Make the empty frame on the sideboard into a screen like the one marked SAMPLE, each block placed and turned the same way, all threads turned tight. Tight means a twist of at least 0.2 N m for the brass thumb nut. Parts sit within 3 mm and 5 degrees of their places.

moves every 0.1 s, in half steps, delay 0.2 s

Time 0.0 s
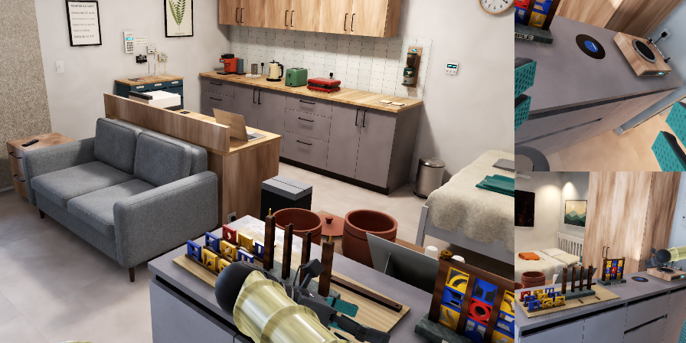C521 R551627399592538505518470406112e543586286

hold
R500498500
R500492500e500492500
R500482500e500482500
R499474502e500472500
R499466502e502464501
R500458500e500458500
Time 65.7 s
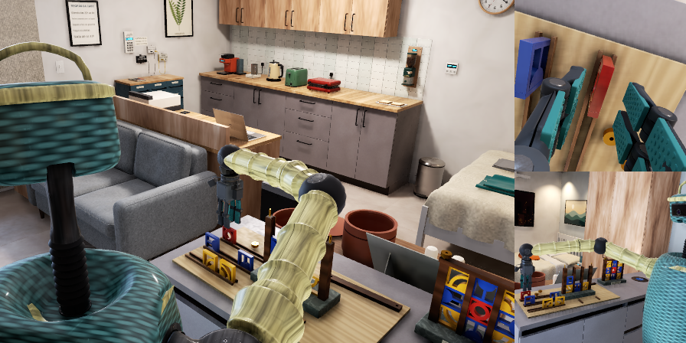C521 R480677597499600500568500574040e543608494

R500530500
R498534499
R498526499
R498514499
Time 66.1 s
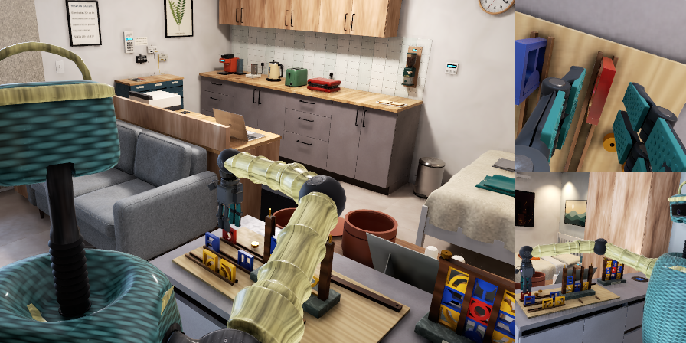C521 R480681597499600500568500574039e543609494

hold
R500498500
R500498500500500500460
hold
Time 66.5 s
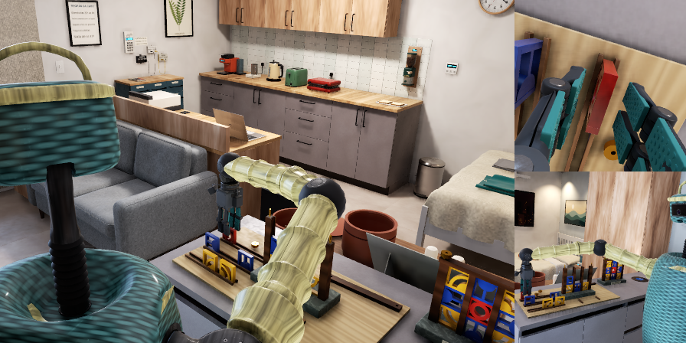C521 R480684597499600500568500574040e543611495

hold
hold
hold
hold
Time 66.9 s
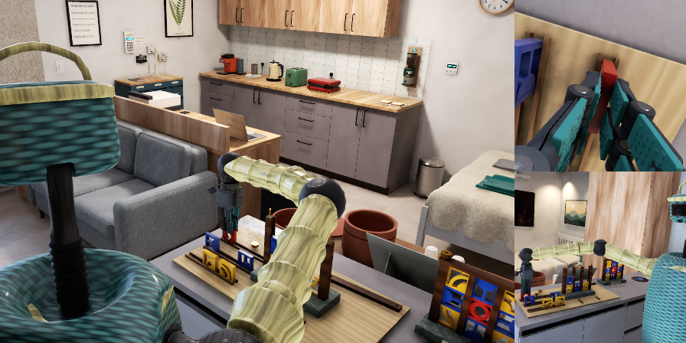C521 R480684597499600500568500574011e543611495

R500490500
R500476500
R503452497
R508426494
R526418482
R550428466
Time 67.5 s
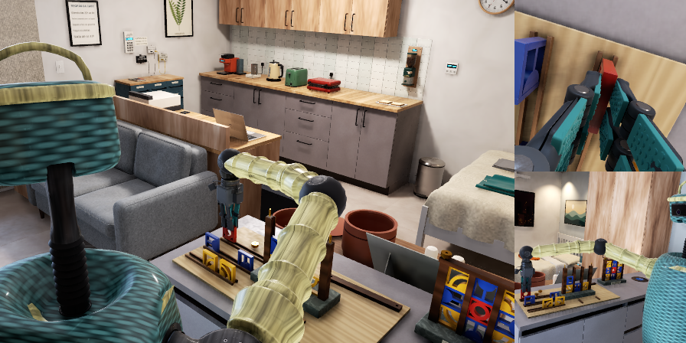C521 R481679597499600501568500574011e544608494

R570440455
R577446447
R573446444
R569446443e572480446
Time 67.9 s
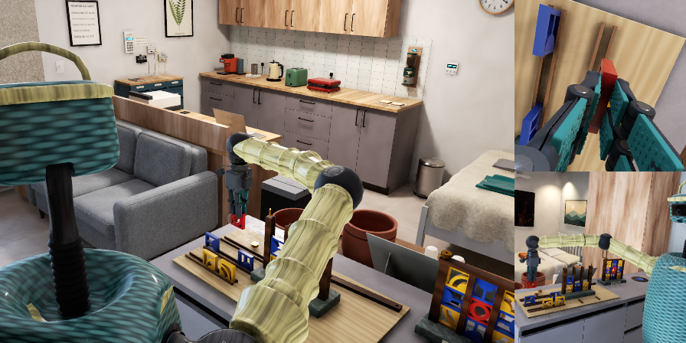C521 R490663590499600501568500574011e554600487

R565446439
R564448437
R561444434
R555444432
